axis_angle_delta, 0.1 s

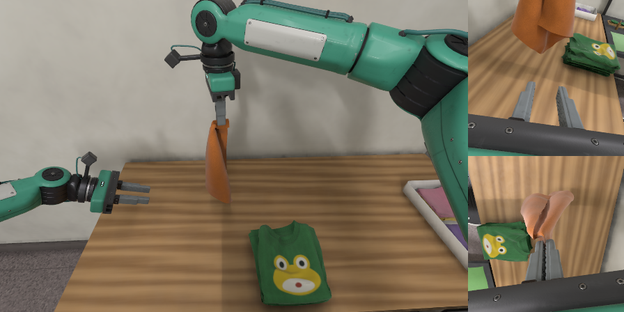R 614 6 1158, -1 -1 -100, 99 17 -1, 2. L 558 226 953, 16 -90 -41, -98 -18 0, 30. Base. Head -3 40. Camera 141 -2 1441, 76 -4 -65, -5 -100 0

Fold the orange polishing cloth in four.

right position: -0.1 0.2 0.0; rotation: 0.06 0.01 1.00 7.0; gripper: 0.0
base: 0.0 0.0 0.0
head: -0.1 0.0
